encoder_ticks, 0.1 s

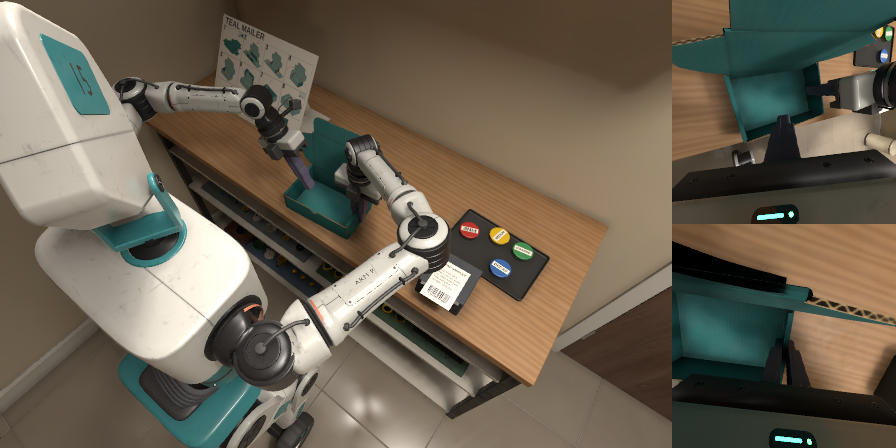R joints 95 22 -104 81 97 -79 56, 516 -98 836, 1 0 -100, 5 -100 0, 9. L joints 93 38 -89 102 100 -67 64, 475 42 923, 8 -43 -90, 0 -90 43, 0. Torso joints 303. Base. Camera -5 -419 1701, 44 34 -83, 59 -81 -2
3134,2295,861,2974,3148,1152,2680,9,3108,2477,1034,3207,3190,1283,2773,0,303,0,0,2048

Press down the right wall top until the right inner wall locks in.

3130,2294,860,2972,3148,1156,2676,8,3049,2493,1063,3222,3191,1372,2741,0,303,0,0,2048
